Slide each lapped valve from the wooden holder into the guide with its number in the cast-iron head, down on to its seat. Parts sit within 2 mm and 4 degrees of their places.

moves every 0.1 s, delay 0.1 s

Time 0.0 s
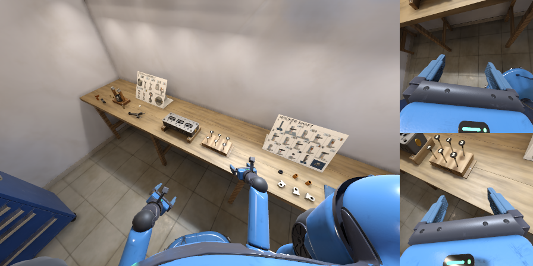C547 R561684352492565576599500510094e548651230 L457685312511573568575539446094e441643193

hold
B502501498
B507505492
B513509484
B520513476
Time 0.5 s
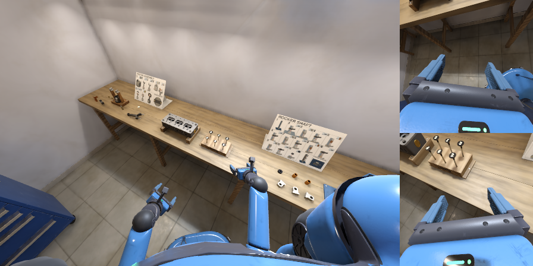C547 R560684353492565576599500510094e547651231 L456684313511572568575539446094e440643194

B526517469
B532521462
B536523457
B539525453
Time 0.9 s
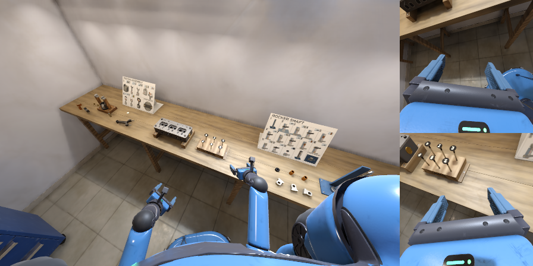C547 R561684352492565576599500510094e549651229 L457684313511573568575539446094e444643191

B541526451
B542527449
B543527449
B542526451
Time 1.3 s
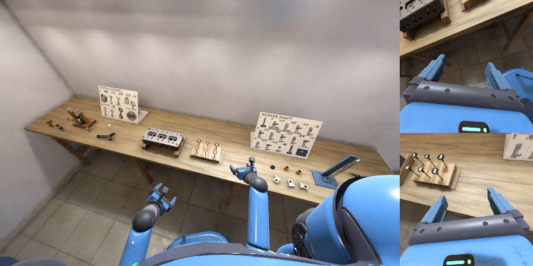C547 R561684352492565576599500510094e548651230 L457685313511573568575539446094e442643193

B539524453
B535523457
B531520462
B526517468
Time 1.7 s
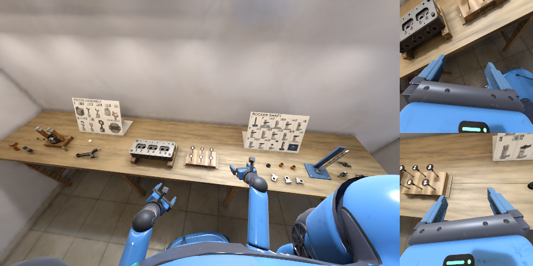C547 R561684352492565575599500510094e550651228 L457685312511573568575539446094e444643190

B521514475
B514510483
B507505491
hold
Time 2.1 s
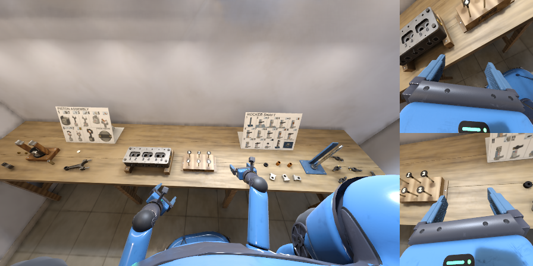C547 R561684352492565575599500510094e549651229 L457685312511573568575538446094e442643192

hold
hold
hold
hold
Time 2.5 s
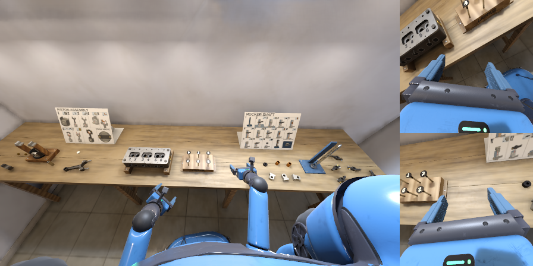C547 R560684352492565576599500510094e547651230 L456684313511573568575539446094e441643194

hold
L503500506500500499500
L508499513500500497493
L515499524500501495500
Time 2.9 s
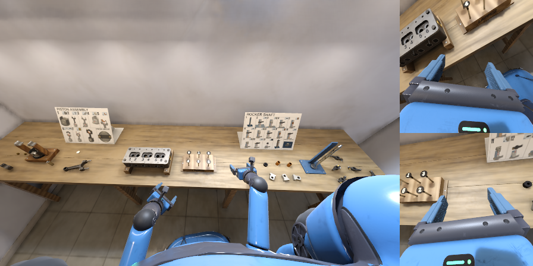C547 R561684352492565576599500510094e548651230 L458684315513572568576537446094e442645196

L521500535501501493487
L525500543501501492500
L526499547500501491494
L527499548500501490500
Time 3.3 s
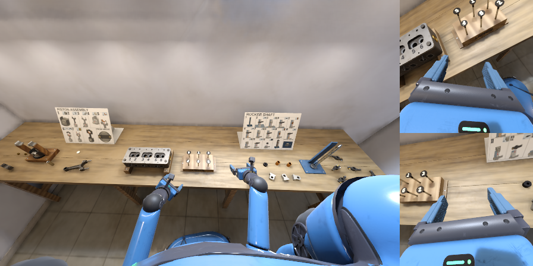C547 R561684352492565576599500510094e548651230 L469684333522570568579528446075e443651215

L527499547500501491493
L527498546500500491500
L528498546500500490494
L528499547500501490500
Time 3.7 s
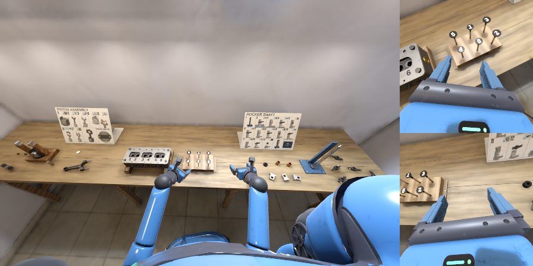C547 R561684352492565576599500510094e548651230 L481684355532566568582517445062e446654237

L527499547500501491494
L526499547499501491500
L526500546499500491496
L523507540500500492500
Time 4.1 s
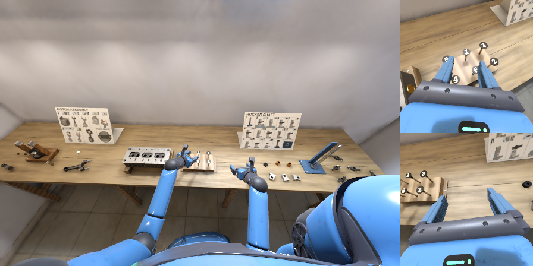C547 R561684352492565576599500510094e548651230 L493684376542561567583505444052e451651258

L519514531500500494500
L511516518500500497500
L504514507500500499500
L501509501
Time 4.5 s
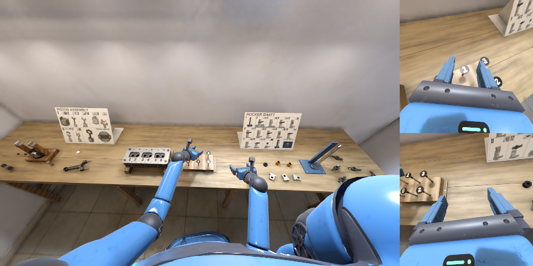C547 R561684352492565575599500510094e547651230 L498690385545559567583500444052e453648268

hold
hold
hold
L500503501500500500497
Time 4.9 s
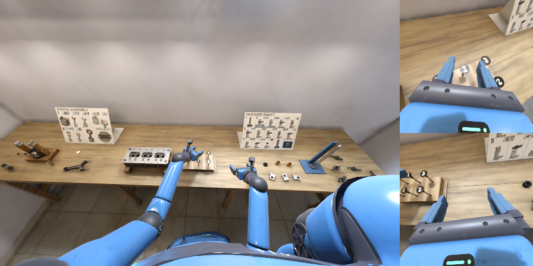C547 R561684352492565576599500510094e548651230 L498691385545559567583500444052e454647269

L500506501500500500492
L501510502
L502513503500500500492
L502511502
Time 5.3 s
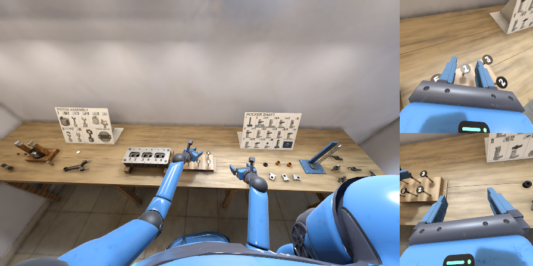C547 R561684352492565576599500510094e548651230 L499695386545559567583500444042e454646271

L502507501
L501503500
hold
hold
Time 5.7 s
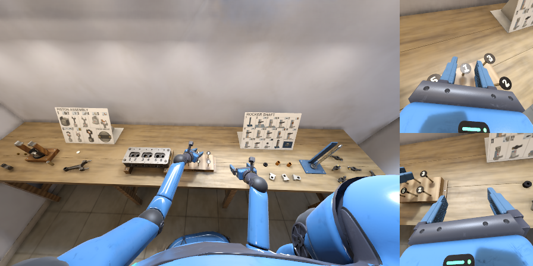C547 R561684352492565576599500510094e548651230 L499697387545559567583500444042e455646271

L500500500500500500473
hold
hold
hold
hold
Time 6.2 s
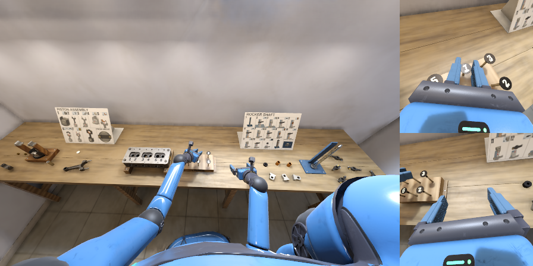C547 R561684352492565576599500510094e548651230 L499697387545559567583500444024e455646271

hold
L500496500
L500490500
L500480500
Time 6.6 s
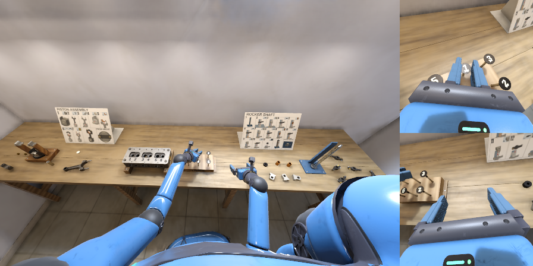C547 R561684352492565576599500510094e548651230 L499695387545559567583500444024e455646271

L500467499
L497457500
L492452500500499500500
L481456500500496500500
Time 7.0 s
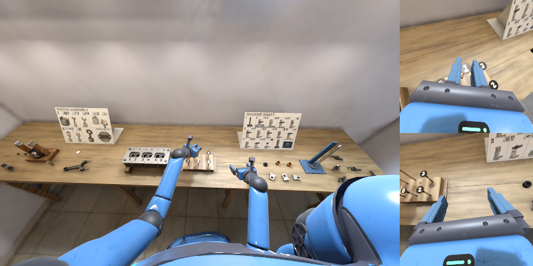C547 R561684352492565576599500510094e548651230 L498678387545559567583500445024e454647269

L466466500500493500500
L454479499500492500500
L448491499500491500500
L446498499500489500500
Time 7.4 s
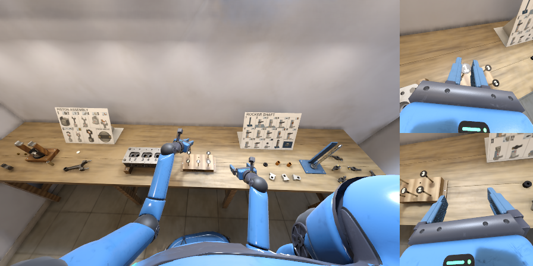C547 R561684352492565576599500510094e548651230 L479668386536559572589500455024e449649266

L445499499500489500500
L445500499500490500500
L445500499500489500500
L446500498500489500500
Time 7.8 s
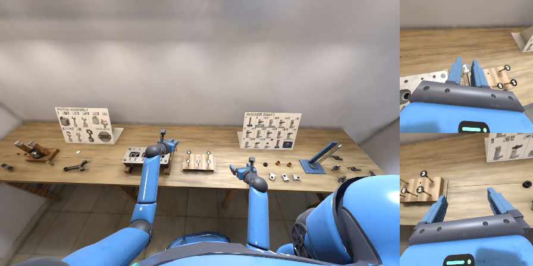C547 R561684352492565576599500510094e548651230 L454668385524559577595499470024e445650262

L446500498500489501500
L445500498500489501500
L445500498500490500500
L445500498500490500500
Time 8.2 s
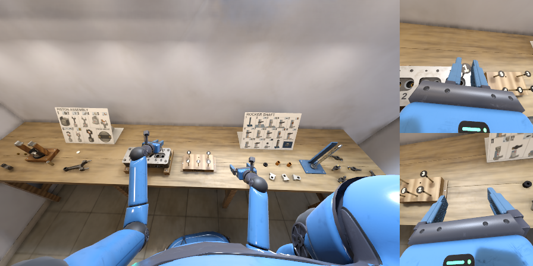C547 R561684352492565576599500510094e548651230 L430668384512559580599499486024e440650261

L446500498500489500500
L446500498500489501500
L446499498500489501500
L446499498500489500500
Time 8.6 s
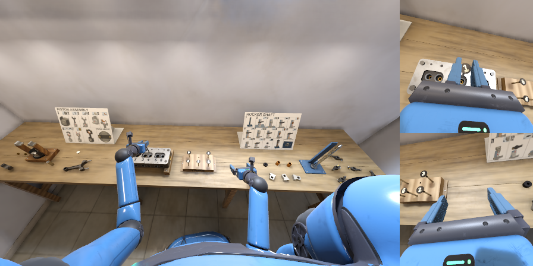C547 R561684352492565576599500510094e548651230 L409668383500559581600500500024e437649262

L446500498500490500500
L452502498500491501500
L463507497500494501500
L474509498500496500500
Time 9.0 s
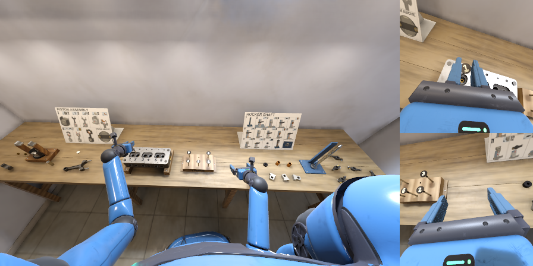C547 R561684352492565576599500510094e548651230 L385669382488559580599500514024e430647266

L484510499
L492507500
hold
L500500499
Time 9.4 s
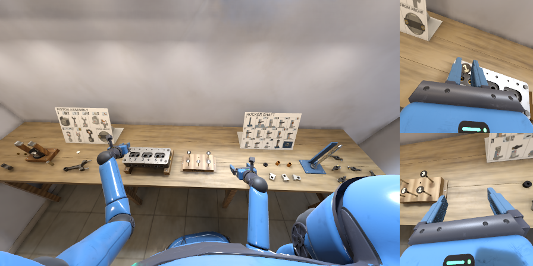C547 R561684352492565576599500510094e548651230 L380672382487559580599500516024e428646267

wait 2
L500500500
hold
L501503500
L501506499501500501500
L501511498
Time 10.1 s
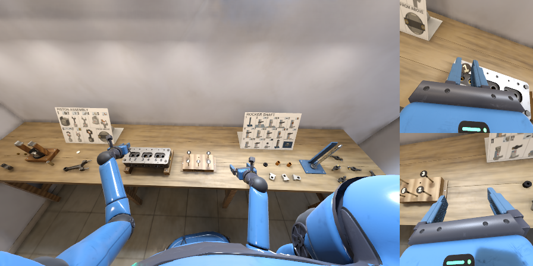C547 R561684352492565576599500510094e548651230 L380673382487559580599500516024e428646267

L501514499
L501514499
L500511499
L500510500
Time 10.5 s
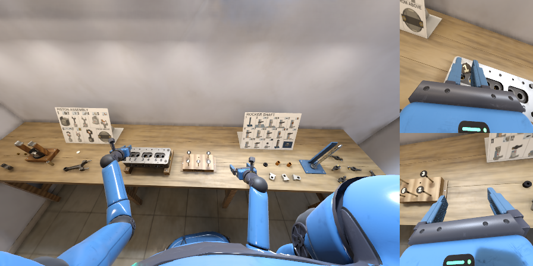C547 R561684352492565576599500510094e548651230 L381679382487558580599500516024e429647265

L500511500
L500515500
L500518499
L500520499
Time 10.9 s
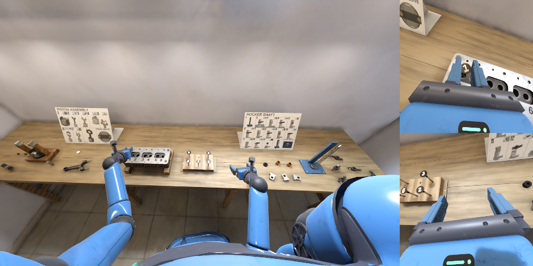C547 R561684352492565576599500510094e548651230 L381686382487558580599500516024e429647266

L500520500
L500514500
L500509500500500500510
hold
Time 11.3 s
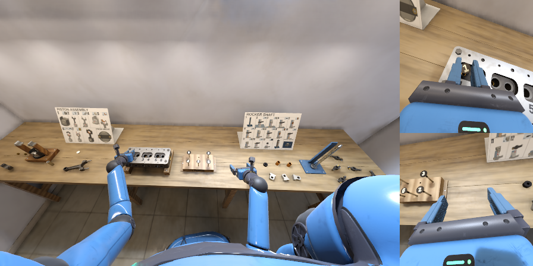C547 R561684352492565576599500510094e548651230 L381693382487558580599500516024e428647266

L500501500
hold
hold
hold
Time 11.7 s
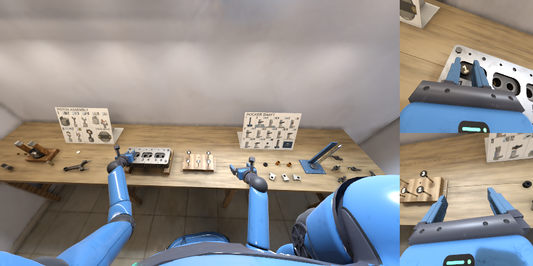C547 R561684352492565576599500510094e548651230 L381694382487558580599500516034e428647266

hold
hold
L500493499
L503487499
L515483498500503500500
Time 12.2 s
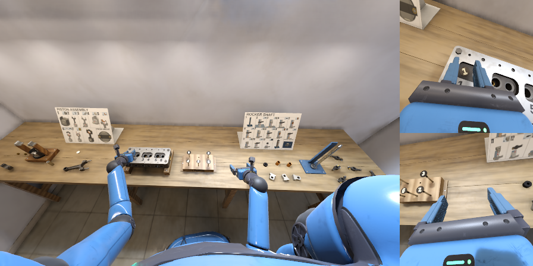C547 R561684352492565576599500510094e548651230 L381692381487558580599500516034e429647266

L529482497500506500503
L542488496500508500500
L551496495500510500500
L554499495500510500500
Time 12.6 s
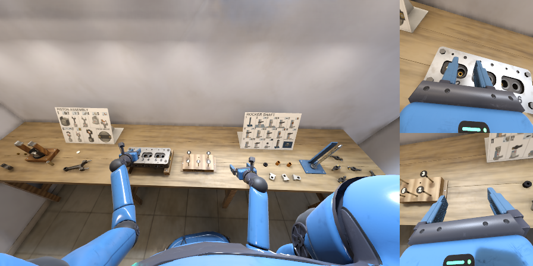C547 R561684352492565576599500510094e548651230 L395686380494558581600501507037e433649262

L554500495500510500500
L554500495500511500500
L554500494500511500500
L554500494500511500503
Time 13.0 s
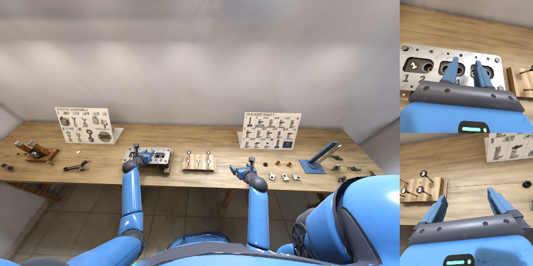C547 R561684352492565576599500510094e548651230 L419686378507559581600501491037e439651255

L554500494500511499500
L554500494500511499500
L554500494500511500505
L554500494500511500500
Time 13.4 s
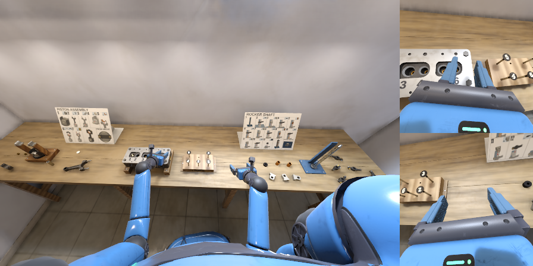C547 R561684352492565576599500510094e548651230 L444686376520559578597501475042e444653251

L553500494500511499500
L553500494500511499500
L554499494500511500500
L554499494500511500500
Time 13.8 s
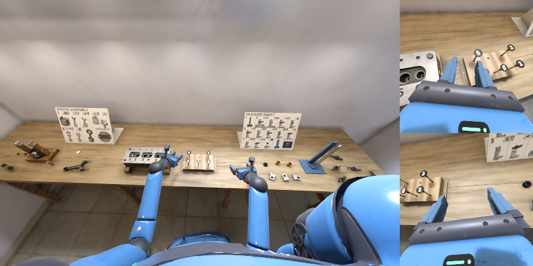C547 R561684352492565576599500510094e548651230 L468686373532559574591501459042e446653249

L554500493499511499503
L553500493499511499500
L553499493500511500504
L553499494500511500500
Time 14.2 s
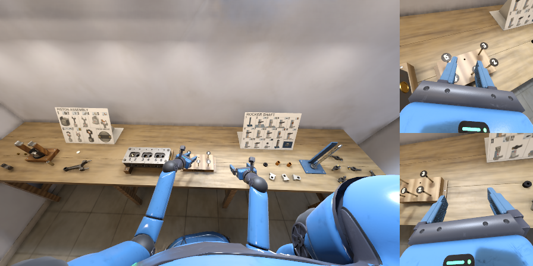C547 R561684352492565576599500510094e548651230 L495686370545559566582500443046e450652253

L551500494500510499500
L543505494500508499500
L532511496500506500500
L519517499500504500500
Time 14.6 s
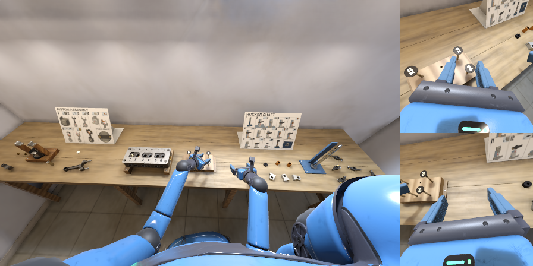C547 R561684352492565576599500510094e548651230 L514689368553559560575500434046e454651257

L509521501
L503519501
L501514501
L500508501
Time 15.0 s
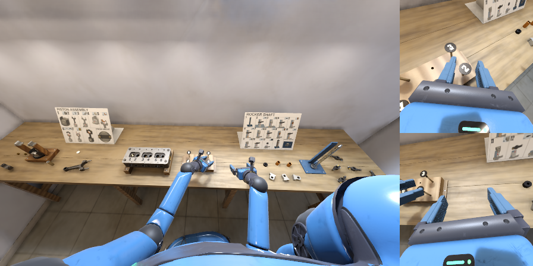C547 R561684352492565576599500510094e548651230 L516696368554559559574500432046e456650259

L500502500
hold
hold
L501500500
L501500501500500500473
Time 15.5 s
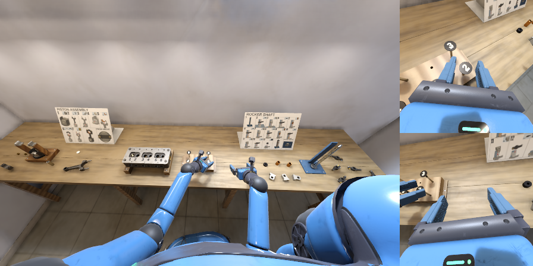C547 R561684352492565576599500510094e548651230 L516697368554559559574500432046e456650260

L501500501
hold
hold
hold
